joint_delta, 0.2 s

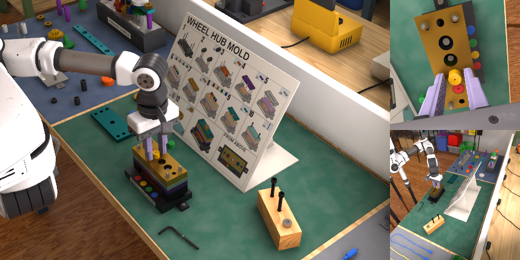R joints -81 97 84 133 80 89 39, 580 87 982, 0 0 -100, -100 2 0, 27. Torso joints 672. Base. Camera 56 -748 1861, 47 61 -64, 79 -61 0

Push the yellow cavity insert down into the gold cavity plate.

R500502496499496502500505 B500500500
